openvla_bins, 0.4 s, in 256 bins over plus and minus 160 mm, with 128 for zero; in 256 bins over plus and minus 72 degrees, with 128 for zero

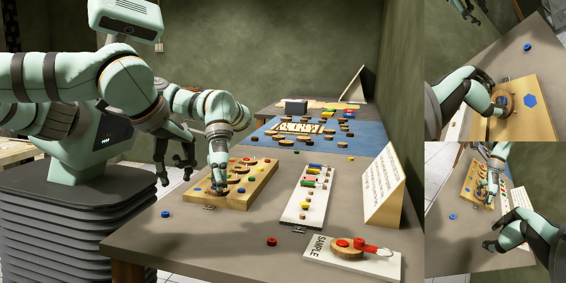R -62 62 623, 0 97 23, 78 -14 61, 18, tips 13 18 105, 13 61 106, 5 36 63. L 10 110 800, -1 97 23, -16 -23 96, 17, tips 14 -19 89, 14 -60 92, 5 -37 62. Base. Camera 1118, 1 -97 -23

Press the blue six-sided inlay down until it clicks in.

128 128 128 128 128 128 56 128 128 128 128 128 128 128 128 128 128 135 130 128 128 128 54 128 128 128 128 128 128 128 128 128 128 128 128
